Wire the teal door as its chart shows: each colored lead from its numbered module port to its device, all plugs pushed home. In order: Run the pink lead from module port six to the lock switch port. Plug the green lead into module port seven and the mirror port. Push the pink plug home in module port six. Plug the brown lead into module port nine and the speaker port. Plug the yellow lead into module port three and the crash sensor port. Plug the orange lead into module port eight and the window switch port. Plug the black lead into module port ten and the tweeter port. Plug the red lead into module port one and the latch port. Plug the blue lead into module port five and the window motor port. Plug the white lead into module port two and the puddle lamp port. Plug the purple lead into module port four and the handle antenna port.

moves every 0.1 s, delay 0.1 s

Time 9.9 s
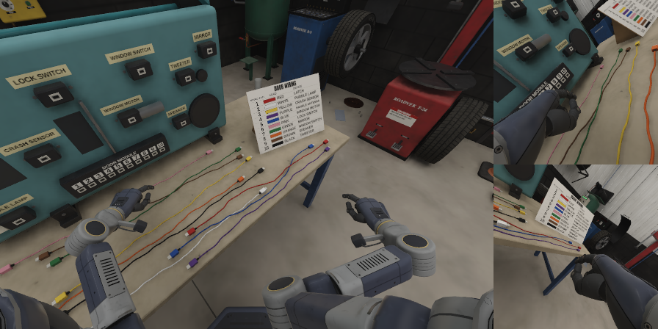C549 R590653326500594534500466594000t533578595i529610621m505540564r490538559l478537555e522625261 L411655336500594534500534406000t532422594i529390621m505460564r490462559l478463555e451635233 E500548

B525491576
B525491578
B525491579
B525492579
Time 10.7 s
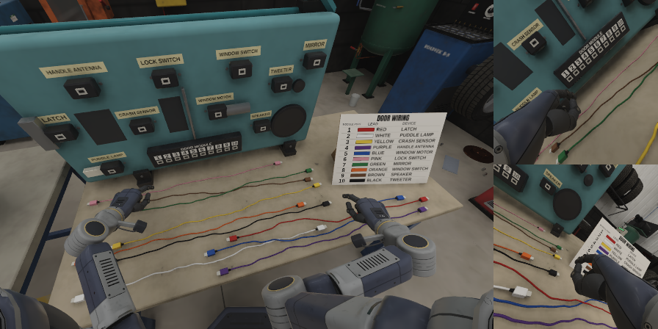C549 R590653326500594534500466594000t533578595i529610621m505540564r490538559l478537555e522625261 L411655335500594534500534406000t532422594i529390621m505460564r490462559l478463555e452635233 E500548

B517493556
B515494547
B512496538
B509497529
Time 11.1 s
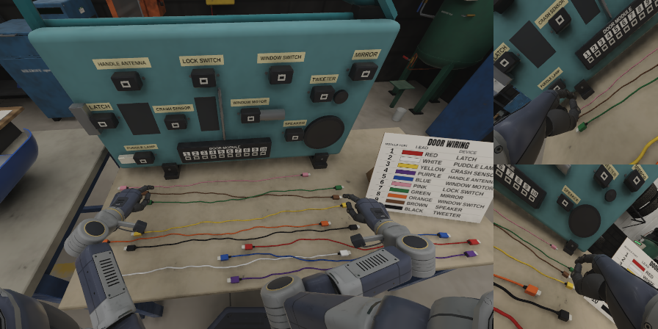C549 R590653326500594535500465594000t533578595i529610621m505540564r490538559l478537555e522624260 L411655335500594535500535406000t532422594i529390621m505460564r490462559l478463555e452635233 E500548

B505498518
B502499508
hold
hold
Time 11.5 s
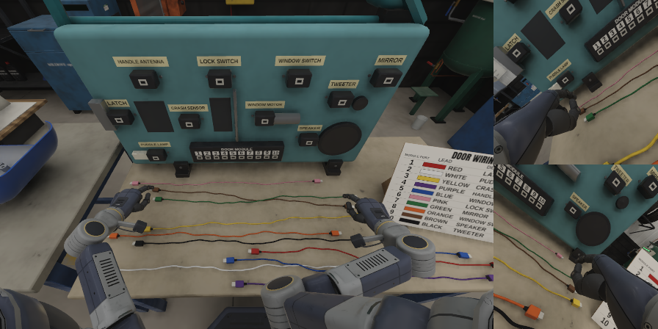C549 R590653326500594535500465594000t533578595i529610621m505540564r490538559l478537555e522624259 L411655335500594534500534406000t532422594i529390621m505460564r490462559l478463555e452635233 E500548

hold
hold
R498504506 L492503503
R495509514 L481508507
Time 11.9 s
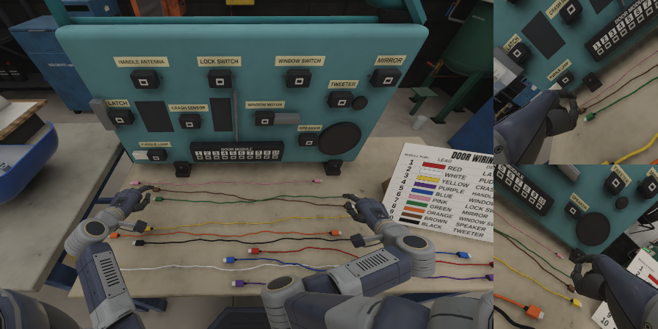C549 R590653327500594535500465594000t533578595i529610621m505540564r490538559l478537555e522624259 L411656336500594534500534406000t532422594i529390621m505460564r490462559l478463555e451635234 E500548

R492516524500499500500 L468513512
R489520532 L459517515500499500500
R488522536 L455519517
R488523537e501495513 L456519518
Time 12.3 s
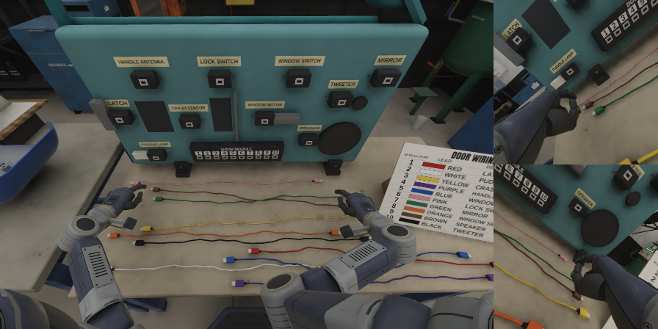C549 R586661338499594534499466594000t533578595i529610621m505540564r490538559l478537555e523624262 L396662342500594534501534406000t532422594i529390621m505460564r490462559l478463555e437634240 E500548

R490522536500499499500e503495516 L460519519
R491520535e505495517 L467518521
R495518533e507494519 L480516525500499501500
R498515531 L492513527
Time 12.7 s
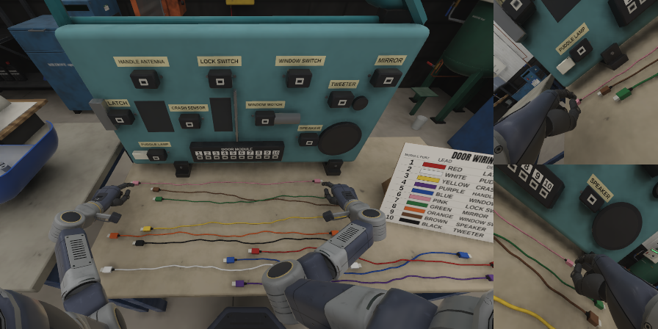C549 R581670354499594534498466594000t533578595i529610621m505540564r490538559l478537555e525621269 L380671351500594534501534406000t532422594i529390621m505460564r490462559l478463555e423629249 E500548

R500512529 L499511527
R501509526 L501509526
R501507519 L501507520
R501506513 L501506513
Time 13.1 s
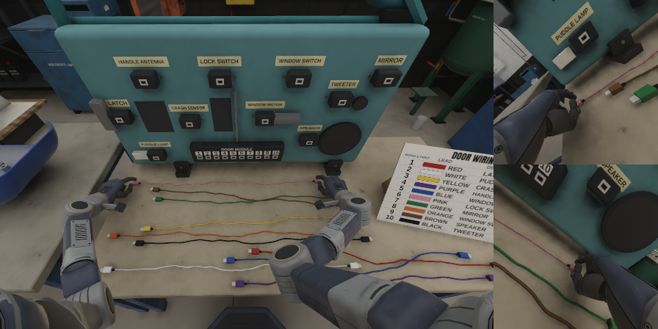C549 R581675366500594534498466594000t533578595i529610621m505540564r490538559l478537555e529619276 L378676362499594534501534406000t532422594i529390621m505460564r490462559l478463555e418625258 E500548

R501508505 L501507505
R501509498 L501509498
R500507491e500502497 L502507491
R500504486 L502503486
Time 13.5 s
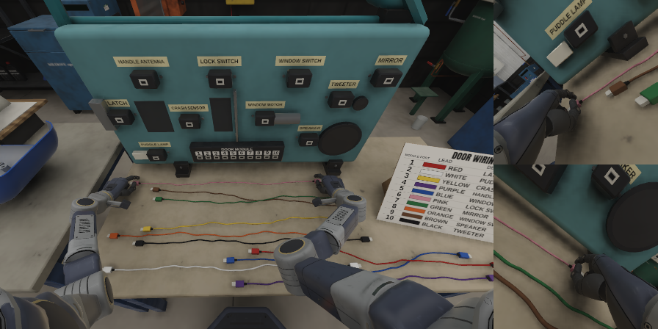C549 R581679368500594534498466594000t533578595i529610621m505540564r490538559l478537555e530619276 L378680364499594534502534406000t532422594i529390621m505460564r490462559l478463555e418624259 E500548

R501499483 L501498483
R501494484 L500494484
R501486489 L501486489
R500480495 L501479495
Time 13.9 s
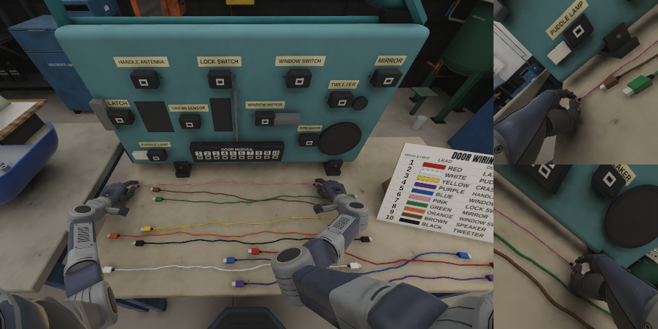C549 R581678362500594534498466594000t533578595i529610621m505540564r490538559l478537555e528621272 L378679358499594534502534406000t532422594i529390621m505460564r490462559l478463555e421627254 E500548

R499479498498501497500 L502478499498499504500
R498481499496501492500e485493501 L504481500496499508500
R496485500495502487500e481491499 L505484500495498512500
R495488500494503484500 L506487500493497515500
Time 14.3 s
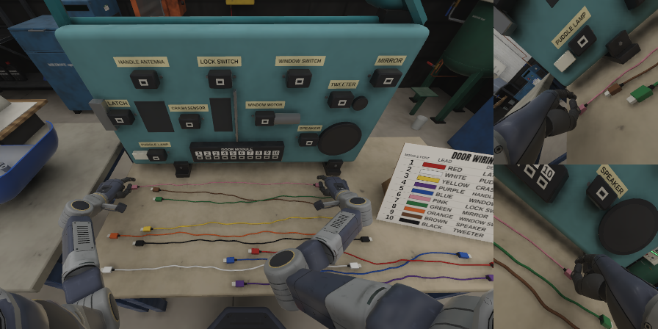C549 R581669361508595531497469595000t533578595i529610621m505540564r490538559l478537555e522619271 L379670357491595530500530405000t532422594i529390621m505460564r490462559l478463555e423629252 E500548

R494489500493503483500 L507489500493497517500
R495490500493503483500 L507490500493497518500
R495491500493503483500 L507490500492497518500
R495491499492503483500 L506490500492497517500
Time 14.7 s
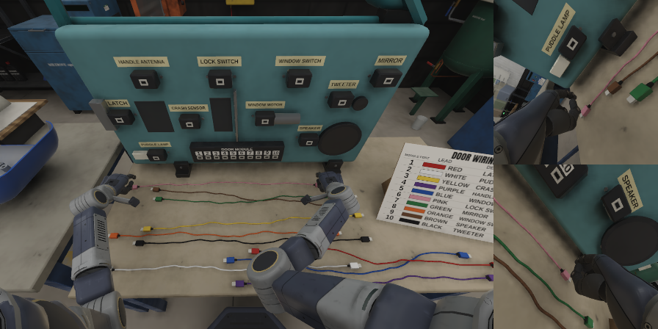C549 R579665361533592520495480598000t533578595i529610621m505540564r490538559l478537555e513613270 L381666357466592519498520402000t532422594i529390621m505460564r490462559l478463555e427630252 E500548

R495491499492503483500e474470510 L506490500493497517500
R495491499493503482500 L506491499493497517500
R496492499493503483500 L506491499493497517500e501499505
R498493499493504484500e481441530 L505491500493497516500
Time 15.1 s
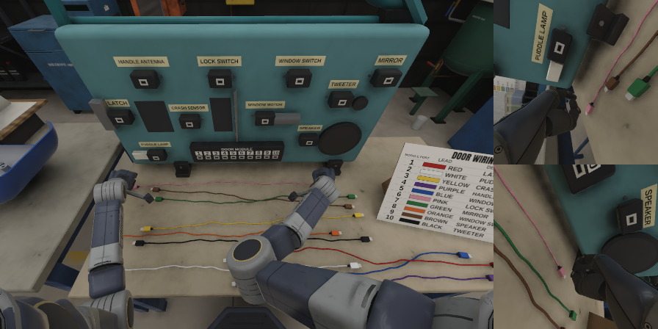C549 R578661360557582509496492600000t533578595i529610621m505540564r490538559l478537555e502599274 L382662357444582507499508400000t532422594i529390621m505460564r490462559l478463555e430630253 E500548

R503496496494504487500e494422546 L504492500494498513500
R498496499495501490500e513413553 L504495500496498510500
R494494502498499494500e519435539 L502496499498499506500
R496495502e513470518
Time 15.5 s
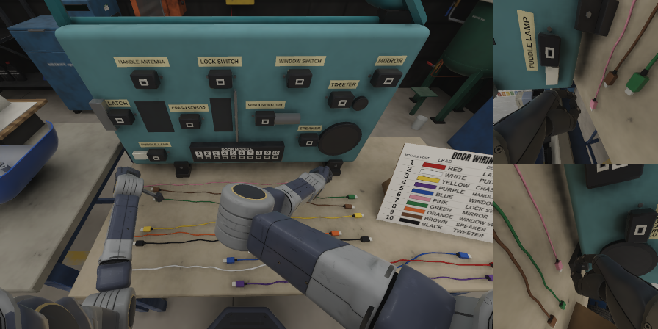C549 R577659360570571501499500600000t533578595i529610621m505540564r490538559l478537555e504568292 L383659357430571499502501400000t532422594i529390621m505460564r490462559l478463555e430630255 E500548

Re505493506
hold
hold
hold
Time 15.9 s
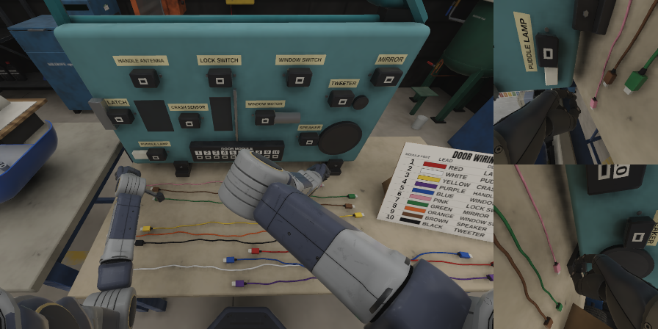C549 R576657361571570501499500600000t533578595i529610621m505540564r490538559l478537555e504566293 L383658357429571499502500400000t532422594i529390621m505460564r490462559l478463555e430630255 E500548

R502500498
hold
Re496509495
Re493515491
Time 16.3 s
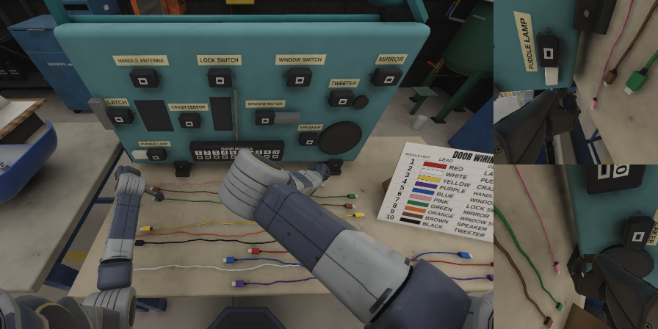C549 R576657360571570501499500600000t533578595i529610621m505540564r490538559l478537555e503567292 L383658357429571499502500400000t532422594i529390621m505460564r490462559l478463555e430630255 E500548

Re494514491
hold
Re498507496
hold
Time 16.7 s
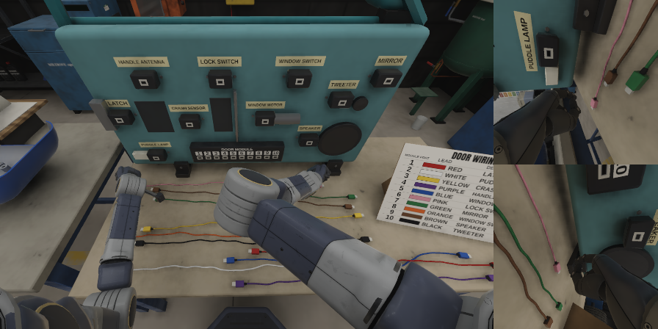C549 R576658360571570501499500600000t533578595i529610621m505540564r490538559l478537555e501573288 L383659357429571499502500400000t532422594i529390621m505460564r490462559l478463555e430630255 E500548

Re499505498
hold
Re500504499
hold
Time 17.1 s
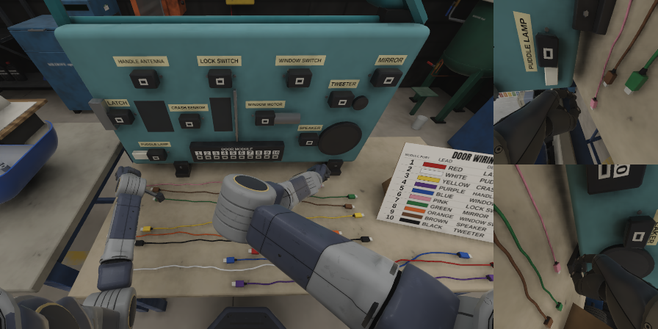C549 R576658360571570501498500600000t533578595i529610621m505540564r490538559l478537555e500575287 L383658357429571499502500400000t532422594i529390621m505460564r490462559l478463555e430630255 E500548

hold
Re500503499
hold
hold
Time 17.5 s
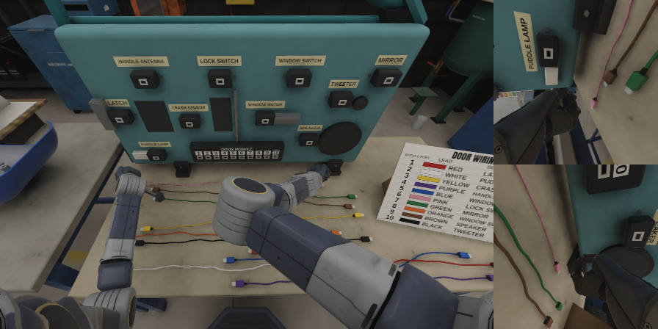C549 R576658360571570501499500600000t533578595i529610621m505540564r490538559l478537555e500576286 L383658357429571499502500400000t532422594i529390621m505460564r490462559l478463555e430630255 E500548

Re500503499
hold
Re500503499
hold
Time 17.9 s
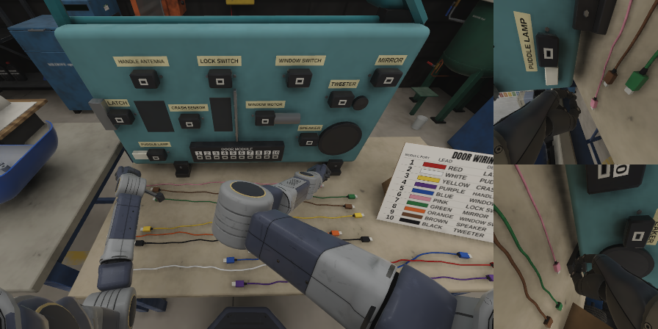C549 R576658360571570501499500600000t533578595i529610621m505540564r490538559l478537555e500577286 L383658357429571499502500400000t532422594i529390621m505460564r490462559l478463555e430630255 E500548

Re501503500
hold
hold
hold
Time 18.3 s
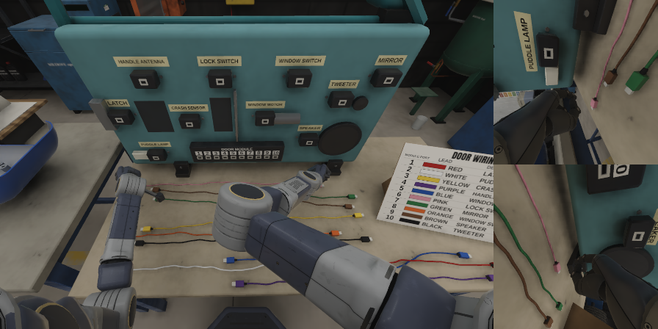C549 R576658360571570501498500600000t533578595i529610621m505540564r490538559l478537555e499578285 L383659357429571499502500400000t532422594i529390621m505460564r490462559l478463555e430630255 E500548

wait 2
R502499499501499500500
R504499500503497499500
R505499501504497499500
R505499501505496499500
